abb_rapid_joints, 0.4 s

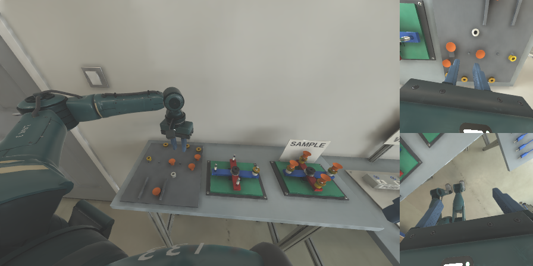R joints 109 70 -84 126 -70 106 -121, 331 -279 258, 0 0 -100, 0 -100 0, 110. L joints 92 61 -93 109 90 -88 -123, 434 278 124, 0 0 -100, -15 99 0, 30. Torso joints 409. Base. Camera 108 36 501, 72 33 -61, 42 -91 0
T_ROB_R: MoveAbsJ [109.5,70.4,-83.7,125.7,-69.7,105.8,-121.4], vmax, fine, tool0;
T_ROB_R: g_MoveTo 110.0;
T_ROB_L: MoveAbsJ [91.6,60.6,-92.5,108.9,90.5,-88.5,-123.3], vmax, fine, tool0;
T_ROB_L: g_MoveTo 30.0;
Set_torso [409.2];
Set_base [0.0,0.0,0.0];

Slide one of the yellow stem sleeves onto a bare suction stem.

T_ROB_L: MoveAbsJ [89.1,76.1,-91.3,107.6,89.0,-87.8,-120.4], vmax, fine, tool0;
Set_base [-0.2,-0.1,0.0];
